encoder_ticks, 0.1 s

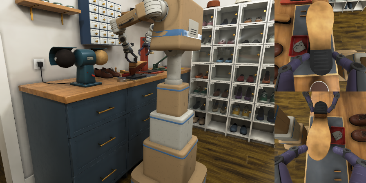R joints 92 50 -91 87 -68 27 133, 432 -250 1117, 1 55 -84, 100 -1 0, 57, tips 0 -37 136, 0 37 136. L joints 77 -2 -79 59 -63 2 145, 434 -89 1063, -1 -57 -82, -100 2 0, 53, tips 0 36 146, 0 -33 146. Torso joints 661. Base. Camera -494 1155 1135, 56 -80 -22, -82 -58 0
3094,2621,1009,3038,1271,2351,3558,57,0,-37,136,0,37,136,2927,2028,1145,2724,1330,2075,3703,53,0,36,146,0,-33,146,661,0,0,2048

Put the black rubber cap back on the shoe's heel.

3094,2622,1009,3040,1271,2351,3559,56,0,-37,137,0,37,136,2928,2032,1147,2732,1328,2072,3707,57,0,38,146,0,-34,145,661,0,0,2048
